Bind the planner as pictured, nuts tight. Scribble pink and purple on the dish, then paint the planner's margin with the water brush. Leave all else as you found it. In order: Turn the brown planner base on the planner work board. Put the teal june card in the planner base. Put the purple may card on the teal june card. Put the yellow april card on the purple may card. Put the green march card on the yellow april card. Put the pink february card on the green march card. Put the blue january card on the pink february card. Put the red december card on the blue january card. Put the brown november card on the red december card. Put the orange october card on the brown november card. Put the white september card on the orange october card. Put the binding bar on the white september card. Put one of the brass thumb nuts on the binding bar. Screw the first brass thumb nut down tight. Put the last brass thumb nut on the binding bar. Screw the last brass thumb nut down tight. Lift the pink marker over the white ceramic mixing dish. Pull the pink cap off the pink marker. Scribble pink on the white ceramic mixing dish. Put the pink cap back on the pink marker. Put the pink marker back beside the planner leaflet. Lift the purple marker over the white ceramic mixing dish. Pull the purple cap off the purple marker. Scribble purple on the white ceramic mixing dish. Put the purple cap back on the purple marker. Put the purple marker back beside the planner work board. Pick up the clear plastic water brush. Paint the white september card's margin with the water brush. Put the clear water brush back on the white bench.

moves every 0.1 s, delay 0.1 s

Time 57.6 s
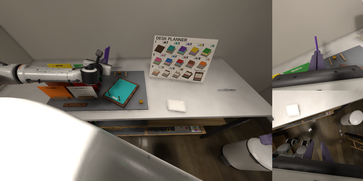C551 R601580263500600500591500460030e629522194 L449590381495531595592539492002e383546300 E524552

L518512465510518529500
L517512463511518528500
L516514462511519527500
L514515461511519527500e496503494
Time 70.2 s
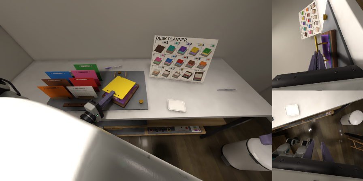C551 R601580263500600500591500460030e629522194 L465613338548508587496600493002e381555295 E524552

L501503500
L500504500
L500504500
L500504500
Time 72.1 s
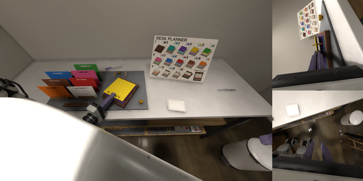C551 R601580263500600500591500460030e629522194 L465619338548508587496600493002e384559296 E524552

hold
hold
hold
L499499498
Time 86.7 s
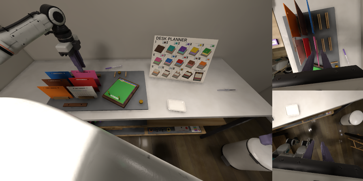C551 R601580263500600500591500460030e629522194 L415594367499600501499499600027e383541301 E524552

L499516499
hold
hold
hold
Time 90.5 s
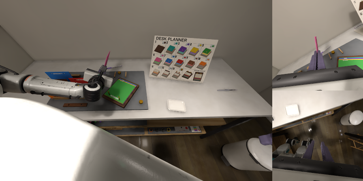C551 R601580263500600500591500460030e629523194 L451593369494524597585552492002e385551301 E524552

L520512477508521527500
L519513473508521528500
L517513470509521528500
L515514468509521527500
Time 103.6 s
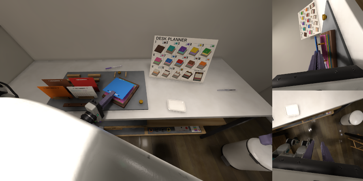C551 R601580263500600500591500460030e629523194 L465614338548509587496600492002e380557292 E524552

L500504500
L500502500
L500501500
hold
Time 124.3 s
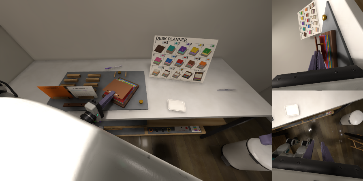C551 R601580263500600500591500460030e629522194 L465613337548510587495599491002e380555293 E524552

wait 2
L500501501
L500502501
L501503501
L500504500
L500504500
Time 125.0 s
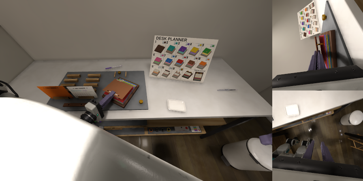C551 R601580263500600500591500460030e629522194 L465614338548510587495599491002e380556293 E524552

L500504500
hold
hold
hold
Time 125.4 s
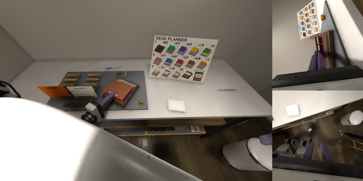C551 R601580263500600500591500460030e629522194 L465615338548510587495599491002e381557293 E524552

L500506500
L501510500
L501507499
L500502499
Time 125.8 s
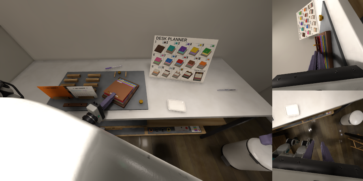C551 R601580263500600500591500460030e629522194 L466618338548510587495599491002e382559294 E524552

hold
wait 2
L500498501
L500497501500500500511
hold
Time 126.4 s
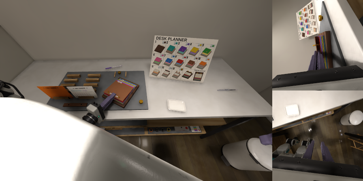C551 R601580263500600500591500460030e629522194 L465618338548510587495599491002e382558294 E524552

hold
hold
hold
hold
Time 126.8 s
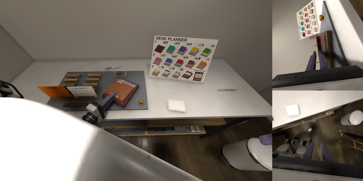C551 R601580263500600500591500460030e629522194 L465617338548510587495600491013e382558294 E524552

hold
L500500499
L499499497
L493498487
L486495478500499499500e495495495
L483487482500496495500e495493497
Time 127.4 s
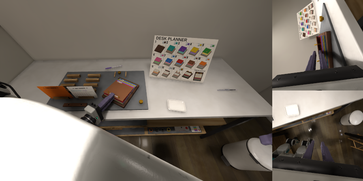C551 R601580263500600500591500460030e629522194 L462616332547510588496599491013e380557292 E524552

L482478493499491490514
L478472510498484483500
L474470524497478476500
L472474534497476474500
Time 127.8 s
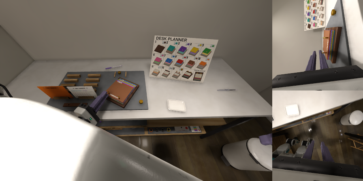C551 R601580263500600500591500460030e629522194 L453605336528504596523597489013e379555291 E524552

L472479540497476474500
L471484542497477474500
L469487541497477474500
L467490538496478474500
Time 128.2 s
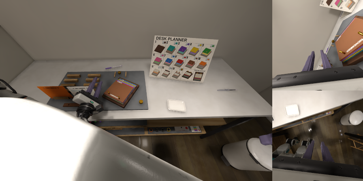C551 R601580263500600500591500460030e629522194 L441598351498504600557582498027e380554293 E524552

L465492535495479473500
L463493529494480472500
L463494522493481472500
L463495515492482472500
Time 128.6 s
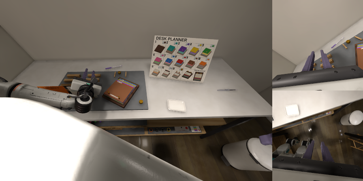C551 R601580263500600500591500460030e629522194 L425594366471519594584552516027e379549294 E524552

L462496509492482473500
L462496502493479474500
L462496497493476475500
L462497493493475477500
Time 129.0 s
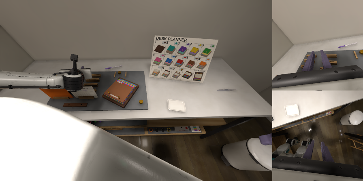C551 R601580263500600500591500460030e629522194 L406592368455546577589514543027e373535286 E524552

L462498489492475478500
L465499484492475478500
L467500481491475477500
L470501478490476477500e493492479
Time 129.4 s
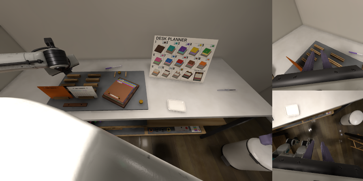C551 R601580263500600500591500460030e629522194 L390591362451571551567493574027e369528278 E524552

L472502476490476477500
L475504475489476476500
L478506473489476475500
L483509472488477475500
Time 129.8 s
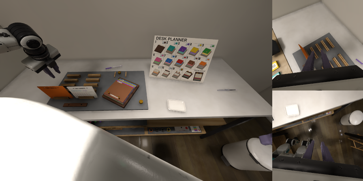C551 R601580263500600500591500460030e629522194 L380592353465590526536488592027e367526271 E524552

L487513472488478476500
L491518477490481479500
L494521482492486483500
L498525489495492490500
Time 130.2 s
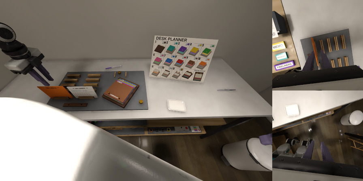C551 R601580263500600500591500460030e629523194 L375599342494600504502497600027e366524266 E524552

L499525496498497497500
L500516499
hold
hold
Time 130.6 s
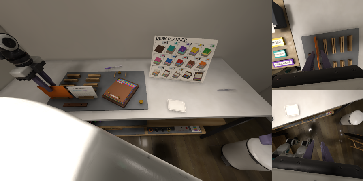C551 R601580263500600500591500460030e629522194 L375607340500600500498500600027e366525266 E524552

hold
hold
hold
hold
L500500500500500500473
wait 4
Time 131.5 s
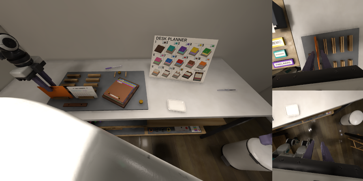C551 R601580263500600500591500460030e629522194 L375607340500600500498500600020e366525266 E524552

hold
L500495500
L500485500
L500478501
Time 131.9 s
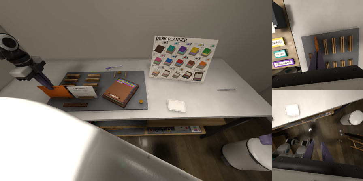C551 R601580263500600500591500460030e629522194 L375605339500600500498500600002e366524266 E524552

L500476503501501502500
L502476510503506507500
L504476518505511515500e501506509
L508480525507516522500
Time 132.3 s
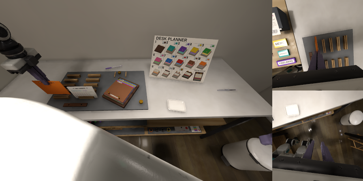C551 R601580263500600500591500460030e629522194 L375594342492600503504497600002e367525267 E524552

L513483529509520525500
L518488528509522526500
L523492526509523526500
L527496524508524525500
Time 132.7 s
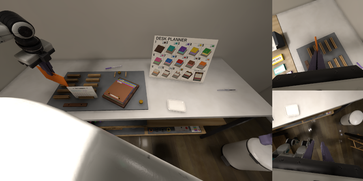C551 R601580263500600500591500460030e629523194 L381588355459588524537492593002e369528277 E524552

L531499522507525523500
L534502519506526522500
L536504516505527522500
L538505514504528522500
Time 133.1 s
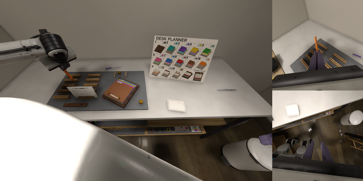C551 R601580263500600500591500460030e629523194 L396588364446566551571504570002e373534286 E524552

L539506512503528521500
L540507509502528521500
L540507506502527523500
L540506503503525524500
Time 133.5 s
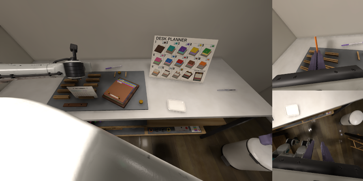C551 R601580263500600500591500460030e629523194 L411590368453549573588525540002e376539291 E524552

L540506500503524525500
L540507497504523526500
L540507494505523526500
L540507491505524526500
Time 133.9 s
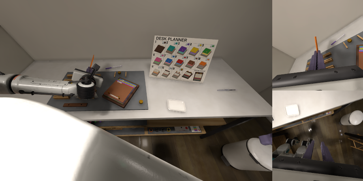C551 R601580263500600500591500460030e629523194 L431594368471527592578562507002e382551297 E524552

L540508487505525525500e503507502
L539510482506526524500
L538510478507527523500
L535513472506527523500
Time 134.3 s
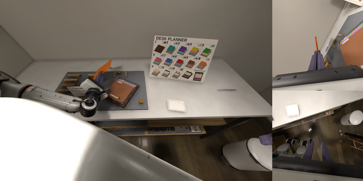C551 R601580263500600500591500460030e629522194 L449598361501513599547588488002e382554297 E524552

L531515466506527522500
L527516462507526521500
L521518461507524520500
L514521468505518516500
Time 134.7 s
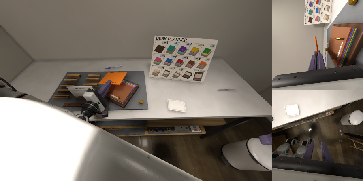C551 R601580263500600500591500460030e629522194 L461604347532509594514598486002e380553294 E524552

L506523481503510510500
L502518491501505504500
hold
L500501500
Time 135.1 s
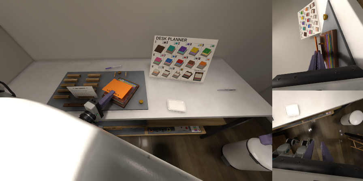C551 R601580263500600500591500460030e629522194 L465613337548511587495599491002e379554292 E524552

hold
hold
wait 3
L501501501
L502502501
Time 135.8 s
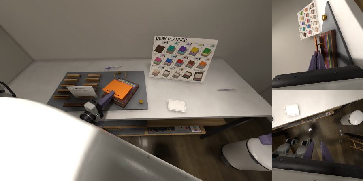C551 R601580263500600500591500460030e629522194 L465613337548511587495599490002e379554292 E524552

L501503501
L500504500
L500505500
L500505500
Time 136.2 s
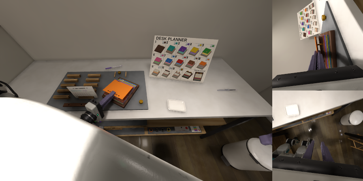C551 R601580263500600500591500460030e629522194 L466614338548511587495599490002e380556293 E524552

hold
hold
hold
L500504500
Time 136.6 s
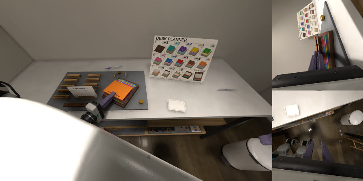C551 R601580263500600500591500460030e629522194 L466616338548511587495599490002e380556293 E524552

L499508500500500500511
L499507500
hold
L500504500499500501500
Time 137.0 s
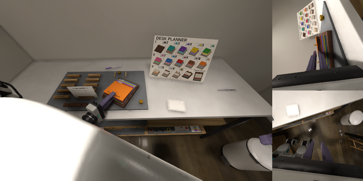C551 R601580263500600500591500460030e629523195 L465617338548510587496600492011e381558293 E524552

hold
L500501500
L499498498
L493497487
L486496477499499500500
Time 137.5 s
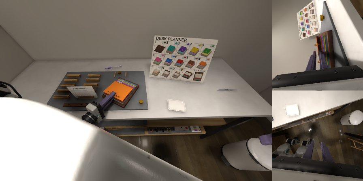C551 R601580263500600500591500460030e629522194 L465616337548510587495599491013e380556292 E524552

L482487482500496495500
L480478493499491490514
L477474510498485483500
L474474526497480477500e502498504
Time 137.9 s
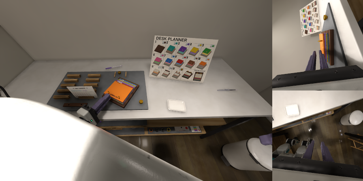C551 R601580263500600500591500460030e629522194 L458611331543509590503599489013e378554290 E524552

L476480536495478474500e506501509
L479486542494477473500
L480491542493478473500
L480494539492479473500
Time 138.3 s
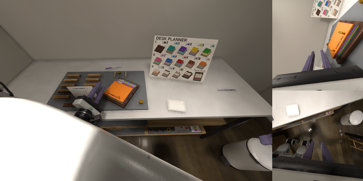C551 R601580263500600500591500460030e629522194 L447602345514505599543590490027e379554292 E524552

L480496534492479473500
L480498530491479472500
L480499524491480471500
L479498519491481471500
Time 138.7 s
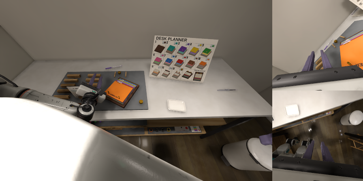C551 R601580263500600500591500460030e629522194 L437600362483520597582558502027e381552296 E524552

L479498513492481472500
L479498508492480473500
L478498503493478474500
L478497499493476475500
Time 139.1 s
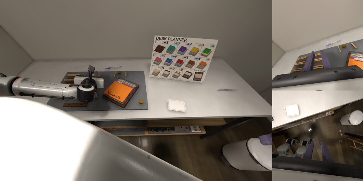C551 R601580263500600500591500460030e629522194 L429599367470539587595525521027e379547295 E524552

L478497495493474477500
L479497492492474478500
L481498489491475477500
L482498486491475477500
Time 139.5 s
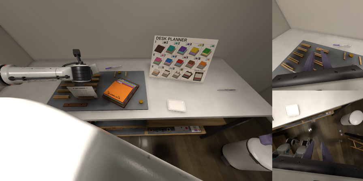C551 R601580263500600500591500460030e629522194 L418597365458564565580492560027e377541293 E524552

L484499482490475478500
L487499480488475478500
L491500478487476477500
L494502476486477477500
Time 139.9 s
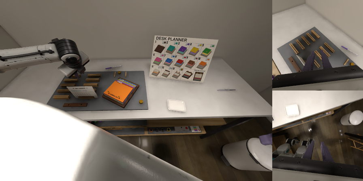C551 R601580263500600500591500460030e629522194 L412596358462583541551482584027e375536290 E524552

L500504473485477477500
L507507471485478478500
L511512473487482481500
L512518478489486485500
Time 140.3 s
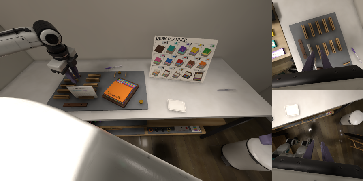C551 R601580263500600500591500460030e629522194 L412598347486598511512490599027e371531283 E524552

L508523487494492491500
L503525495498497497500
L501516499
hold
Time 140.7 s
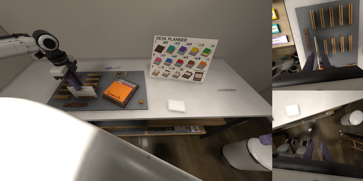C551 R601580263500600500591500460030e629522194 L416607340500600500497500600027e371529281 E524552

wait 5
L500500500500500500473
hold
hold
hold
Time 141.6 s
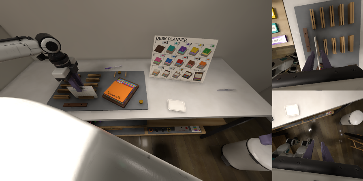C551 R601580263500600500591500460030e629522194 L416609341500600500497500600027e371530282 E524552

hold
hold
L500494500
L500484500
